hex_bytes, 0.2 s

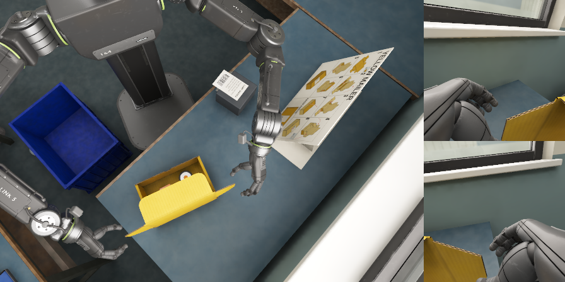R -255 855 -54, 68 70 22, 31 0 -95, 41, tips 13 13 104, 18 66 106, 3 66 106, -10 66 102, -23 68 92. L 87 853 101, -62 70 -36, -50 0 86, 53, tips 13 -7 104, 18 -72 106, 4 -72 105, -11 -72 102, -23 -73 92. Base. Camera 1045, 1 96 26, 100 -1 0

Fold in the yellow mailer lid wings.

8B77E28B68168027F098A8018148008007CE8008007CE8007FC7DB8018007E18008BA82A8BF82E7F48047188017E38007FF81D8008008258008008268008028217FF800800800
